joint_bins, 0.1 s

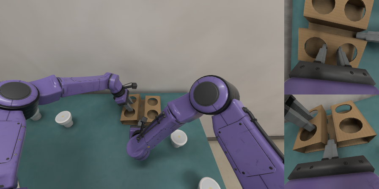R joints 108 -11 40 108 13 88 122, 490 15 21, 85 -2 -53, -4 -100 -3, 0. L joints 102 24 53 75 118 58 -77, 584 76 46, 0 -39 -92, -100 3 -1, 34. Torso joints 785. Base. Camera 129 2 641, 68 1 -73, 2 -100 0

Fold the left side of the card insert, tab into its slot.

128 127 128 127 128 129 128 0 128 128 128 128 128 128 128 66 128 128 128 128
